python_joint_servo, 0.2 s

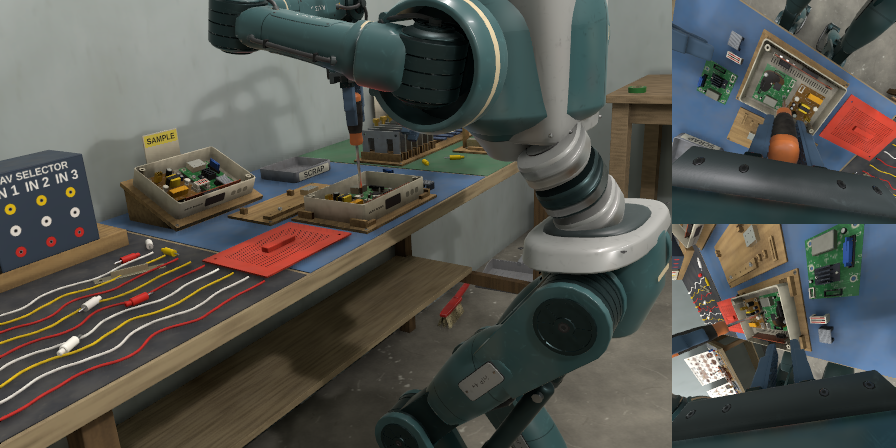R joints 92 79 -97 126 -60 57 -144, 344 -184 117, 0 67 -74, 0 -74 -67, 19. L joints 104 11 -89 99 -75 91 -75, 372 -32 174, -2 -1 -100, -28 96 0, 29. Torso joints 291. Base. Camera -393 971 376, 61 -73 -31, -78 -62 -8
right.servo_j([1.602, 1.378, -1.698, 2.206, -1.049, 0.990, -2.507])
right.gripper.move(0.019)
left.servo_j([1.814, 0.190, -1.562, 1.731, -1.304, 1.582, -1.314])
left.gripper.move(0.029)
torso.move(0.291)
base.move(0.000, 0.000, 0.000)

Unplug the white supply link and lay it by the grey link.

right.servo_j([1.603, 1.377, -1.697, 2.205, -1.047, 0.993, -2.507])
left.servo_j([1.858, 0.188, -1.613, 1.728, -1.270, 1.533, -0.814])
left.gripper.move(0.000)
torso.move(0.290)
